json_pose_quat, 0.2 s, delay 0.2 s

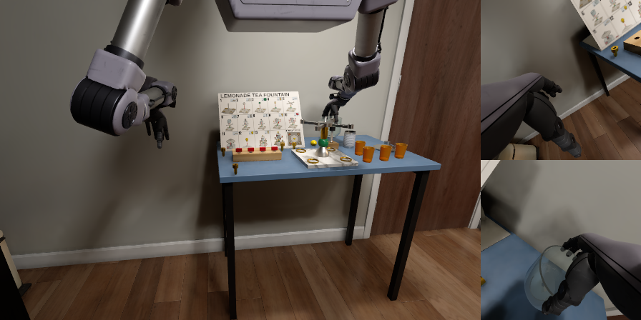R 646 -476 114, 11 -1 -99, 99 1 11, 96, tips 14 -9 123, 26 109 122, 5 108 125, -16 104 122, -39 100 104. L 346 344 125, 0 0 -100, -100 0 0, 96, tips 15 12 123, 26 -105 124, 5 -106 125, -16 -106 122, -40 -102 103. Base. Camera -581 175 361, 93 -13 -33, -14 -99 -1
{"right": {"position": [0.646, -0.476, 0.114], "rotation": [0.040, 0.703, 0.709, 0.035], "gripper": 0.096, "thumb": [0.014, -0.009, 0.123], "index": [0.026, 0.109, 0.122], "middle": [0.005, 0.108, 0.125], "ring": [-0.016, 0.104, 0.122], "little": [-0.039, 0.100, 0.104]}, "left": {"position": [0.346, 0.344, 0.125], "rotation": [0.000, 0.707, -0.707, 0.000], "gripper": 0.096, "thumb": [0.015, 0.012, 0.123], "index": [0.026, -0.105, 0.124], "middle": [0.005, -0.106, 0.125], "ring": [-0.016, -0.106, 0.122], "little": [-0.040, -0.102, 0.103]}, "base": [0.000, 0.000, 0.000]}

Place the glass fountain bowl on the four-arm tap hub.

{"right": {"position": [0.621, -0.461, 0.209], "rotation": [0.032, 0.603, 0.796, 0.039], "gripper": 0.088, "thumb": [0.016, 0.024, 0.125], "index": [0.024, 0.086, 0.127], "middle": [0.005, 0.092, 0.126], "ring": [-0.016, 0.098, 0.123]}}
